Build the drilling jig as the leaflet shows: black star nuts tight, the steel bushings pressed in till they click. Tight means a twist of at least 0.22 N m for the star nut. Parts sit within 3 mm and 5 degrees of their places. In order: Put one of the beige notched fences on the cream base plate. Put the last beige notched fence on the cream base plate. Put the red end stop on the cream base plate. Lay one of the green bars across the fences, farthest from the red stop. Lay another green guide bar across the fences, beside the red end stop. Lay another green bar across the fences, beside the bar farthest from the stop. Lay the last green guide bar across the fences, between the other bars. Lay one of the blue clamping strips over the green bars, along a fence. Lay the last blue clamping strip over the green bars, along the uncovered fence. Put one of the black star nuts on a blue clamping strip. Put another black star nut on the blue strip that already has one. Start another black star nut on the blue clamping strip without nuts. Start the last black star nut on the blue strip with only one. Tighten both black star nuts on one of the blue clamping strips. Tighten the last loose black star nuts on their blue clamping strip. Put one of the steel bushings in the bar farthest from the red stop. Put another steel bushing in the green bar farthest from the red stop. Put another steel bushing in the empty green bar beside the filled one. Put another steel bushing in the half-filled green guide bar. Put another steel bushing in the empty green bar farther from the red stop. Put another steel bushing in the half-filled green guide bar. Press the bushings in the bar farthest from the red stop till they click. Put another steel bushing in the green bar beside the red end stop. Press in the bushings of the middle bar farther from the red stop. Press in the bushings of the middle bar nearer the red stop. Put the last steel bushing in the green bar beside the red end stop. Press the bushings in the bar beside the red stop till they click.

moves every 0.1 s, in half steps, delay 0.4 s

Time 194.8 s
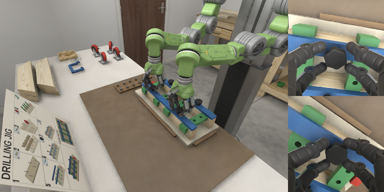C538 R512623431500600500409500541021t519483646i518519646m482518646r482482646e565576485 L538623386500600500437500578023t518519647i518480647m482480647r482520646e609563418

R502500501500564500500t500517492i500476490m500475488r500524488 L503500502500564500500t500480490i500531484m500529485r500471485
R501500503500592500500t500526485i500463480m500463477r500536478 L501500503500592500500t499479490i500532483m500528484r500471484
R501498503500612500500t500522488i500473487m500468481r500530483 L501498503500612500500t499478489i500533481m500527484r500472484
R499496502500622500500t499524487i500470484m500466479r500532481 L501498503500622500500t499477487i500536478m500530482r500469481
R500496500500624500500t498525485i500467480m500464476r500536477e494504494 L501498503500624500500t499475486i500538476m500534478r500466478e495524497
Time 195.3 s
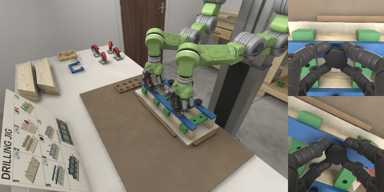C538 R512623431500600500424500565013t519486646i518516644m482514646r482486646e565577485 L539624386500600500462500592013t519514646i518485646m482488646r482512645e609564418

R501496503500624500500t498526484i500465478m500462474r500537475 L501498503500624500500m500533479r500467479
R501496503500622500500t498527484i500464477m500461473r500538474 L500498504500624500500t498477487
R501496503500624500500i500464478m500461474 L500496504500624500500i500537477
R501496503500624500500t498526485i500465478r500537475 L501496505501624498500
R501496503500624500500t498524485i500465479m500462475r500536476 L501496505501624498500
